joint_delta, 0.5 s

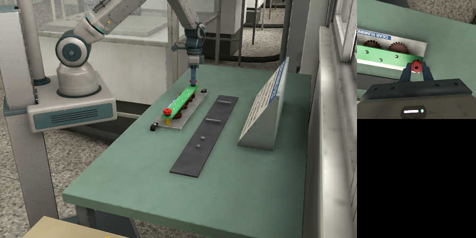R joints 15 47 34 101 -35 44 -118, 571 89 75, -1 0 -100, 41 91 0, 27. Torso joints 594. Base. Camera -75 -1343 632, 34 84 -43, 93 -37 0

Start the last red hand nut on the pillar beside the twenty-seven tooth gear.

R422477390500606460869490 B500500500
